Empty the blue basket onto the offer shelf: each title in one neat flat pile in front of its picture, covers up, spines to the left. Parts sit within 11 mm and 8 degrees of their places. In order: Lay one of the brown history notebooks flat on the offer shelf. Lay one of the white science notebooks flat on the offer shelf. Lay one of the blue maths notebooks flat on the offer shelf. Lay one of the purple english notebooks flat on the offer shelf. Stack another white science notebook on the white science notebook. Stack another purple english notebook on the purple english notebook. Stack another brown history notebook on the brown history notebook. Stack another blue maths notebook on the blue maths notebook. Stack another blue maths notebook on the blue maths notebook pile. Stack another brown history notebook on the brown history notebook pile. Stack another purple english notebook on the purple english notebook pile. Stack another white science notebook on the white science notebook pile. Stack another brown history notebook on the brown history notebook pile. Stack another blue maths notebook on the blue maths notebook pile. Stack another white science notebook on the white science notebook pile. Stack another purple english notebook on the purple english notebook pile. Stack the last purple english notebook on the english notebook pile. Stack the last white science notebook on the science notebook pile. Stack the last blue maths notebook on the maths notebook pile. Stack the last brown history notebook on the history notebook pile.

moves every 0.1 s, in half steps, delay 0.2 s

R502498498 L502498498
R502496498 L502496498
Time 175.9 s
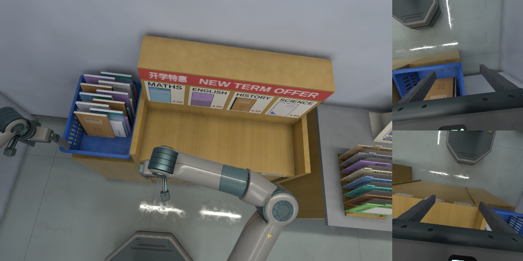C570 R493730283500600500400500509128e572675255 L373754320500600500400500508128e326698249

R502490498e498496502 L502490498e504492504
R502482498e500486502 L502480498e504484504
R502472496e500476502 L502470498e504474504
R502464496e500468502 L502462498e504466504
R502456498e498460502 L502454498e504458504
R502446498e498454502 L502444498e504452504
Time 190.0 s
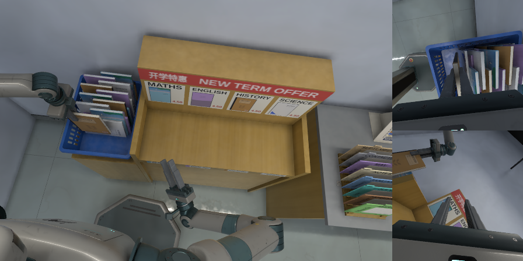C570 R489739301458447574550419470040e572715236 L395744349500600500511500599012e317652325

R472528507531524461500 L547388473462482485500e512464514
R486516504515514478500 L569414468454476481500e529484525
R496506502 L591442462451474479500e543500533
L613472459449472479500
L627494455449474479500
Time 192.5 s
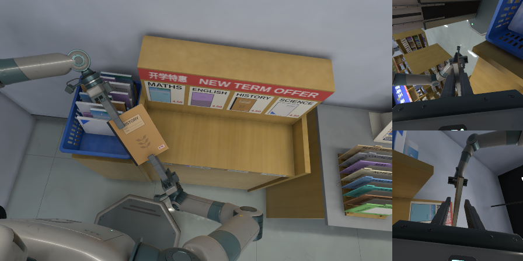C570 R474739312452441565515421440040e563721243 L450722329548558434486579559012e343667337

hold
hold
L500498498500500500518
hold
hold
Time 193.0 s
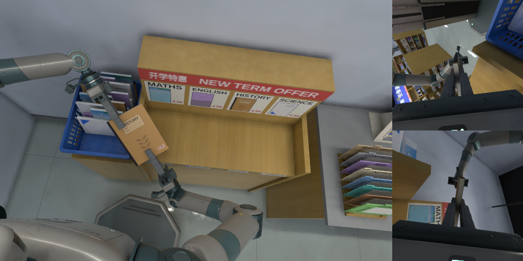C570 R473738313452442566514421440012e563721243 L451722329548558434486579559012e343667337

hold
R502498496 L498498500500500498540
R510504490500502500500 L492490510
R524514483498504500500 L479480522502500500500
R557526475490508502500 L461480537508500506500
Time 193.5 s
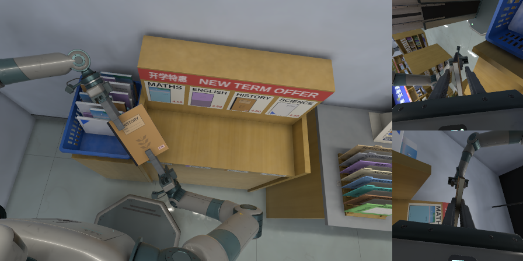C570 R473738313452442566514421441012e564721243 L450721329548558434486579559070e342667337

R591536474482512502500e541480459 L441490547516500512500e478460501
R620540481474518501500e557464449 L427520546530502517500e470456497
R638536491470522501500e565454446 L419548540540506521500
R644534500466524501500e565448444 L417568534547508521500
R646532504466526501500e565442448 L413574532551510521463
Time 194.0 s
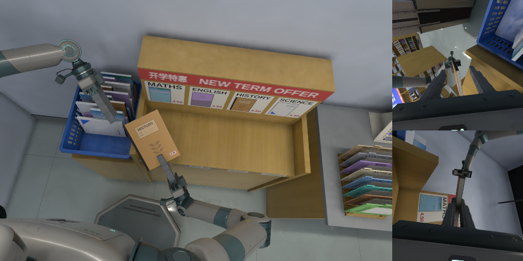C570 R491746308458452577509414451012e573715233 L439721339543569442481570569070e336659336

R646530506466526501500e561440453 L413576534551506523500
R644528508466526499500e557436459 L411576532551502529500
R644528512466526499500e553434465 L409576534549494537500
R642526515466526501500e549434471 L411572534549488543500
R642526519466526501500e545434475 L421574530543488541500
